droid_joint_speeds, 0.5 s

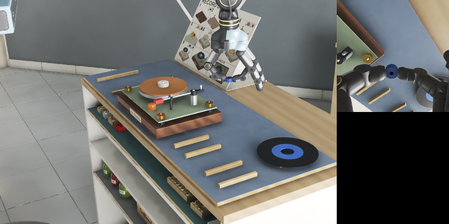R joints 7 59 -7 84 11 36 8, 812 -162 158, 2 -1 -100, 89 -46 2, 17, tips 0 -23 157, 30 98 175, 0 17 159, -30 97 175. Torso joints 754. Base. Camera 290 -1661 795, 19 89 -42, 97 -22 -4

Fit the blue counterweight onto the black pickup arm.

[-0.35, -0.14, -0.31, 0.46, 0.49, -0.20, 1.17, 0.99, 0.000, 0.000, 0.000, 0.000, 0.000, 0.000, 0.000, 0.000, 0.000, 0.000, -0.003, 0.000, 0.000, 0.000, 0.000, 0.000]
